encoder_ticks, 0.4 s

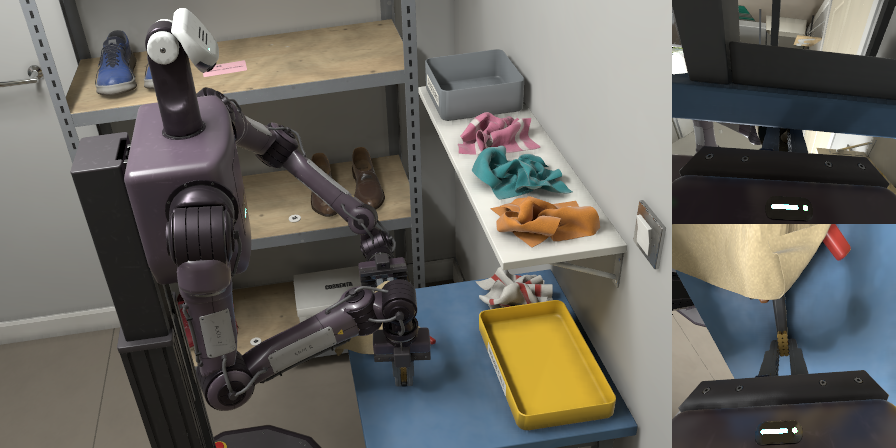R joints -6 8 -15 110 25 -104 91, 406 -186 17, 1 0 -100, 99 -15 0, 13. L joints 34 42 -77 71 -22 61 23, 417 55 30, -2 -100 1, 100 -2 -1, 10. Torso joints 762. Base. Camera 240 -1318 1207, 4 82 -57, 99 -12 -9
1984,2134,1872,3303,2335,868,3078,13,2430,2531,1176,2856,1793,2747,2313,10,762,0,0,2048

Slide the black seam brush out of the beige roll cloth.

1977,2133,1893,3308,2333,868,3059,11,2431,2531,1173,2856,1792,2742,2311,8,762,0,0,2048
